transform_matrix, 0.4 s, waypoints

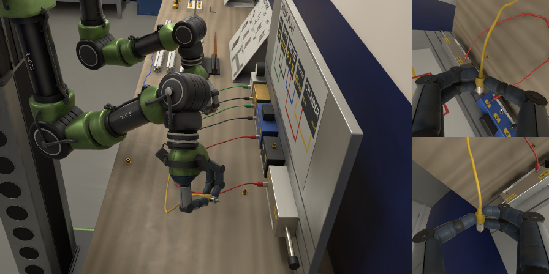R 438 -379 229, 42 4 -91, 49 83 26, 8, tips 0 -14 128, 12 11 130, -12 12 130. L 440 -3 201, 40 -60 -70, -34 61 -71, 8, tips 0 13 128, 12 -12 130, -12 -13 131. Base. Camera 403 -996 826, 3 81 -58, 100 0 5
right matrix: -0.766 0.489 0.418 0.438 0.554 0.832 0.043 -0.379 -0.327 0.264 -0.908 0.229; gripper: 0.008; thumb: 0.000 -0.014 0.128; index: 0.012 0.011 0.130; middle: -0.012 0.012 0.130
left matrix: -0.853 -0.339 0.396 0.440 -0.520 0.611 -0.596 -0.003 -0.040 -0.715 -0.698 0.201; gripper: 0.008; thumb: 0.000 0.013 0.128; index: 0.012 -0.012 0.130; middle: -0.012 -0.013 0.131
base: 0.000 0.000 0.000

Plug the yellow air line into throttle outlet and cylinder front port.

right matrix: -0.940 0.248 0.236 0.478 0.288 0.945 0.157 -0.344 -0.185 0.215 -0.959 0.175; gripper: 0.000; thumb: 0.000 -0.008 0.125; index: 0.012 0.007 0.128; middle: -0.012 0.007 0.128
left matrix: -0.956 -0.198 0.215 0.482 -0.280 0.829 -0.483 -0.043 -0.083 -0.523 -0.849 0.146; gripper: 0.000; thumb: 0.000 0.007 0.125; index: 0.012 -0.009 0.129; middle: -0.012 -0.008 0.127
